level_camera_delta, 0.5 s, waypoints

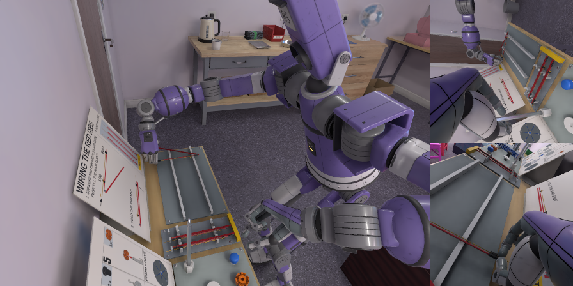R -202 699 782, 3 100 1, 20 0 -98, 0, tips 18 37 106, 20 52 108, 7 44 69, -10 41 61. L 110 498 319, -69 69 -21, 29 0 -96, 5, tips 15 -33 124, 15 -61 126, 6 -44 74, -10 -40 66. Base. Camera 710, 4 60 80, 100 -7 0

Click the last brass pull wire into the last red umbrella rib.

R506498502497500511500t500502499i500498499m500500498r500501499 L500500500500500500501i500501500m500500499r500500499
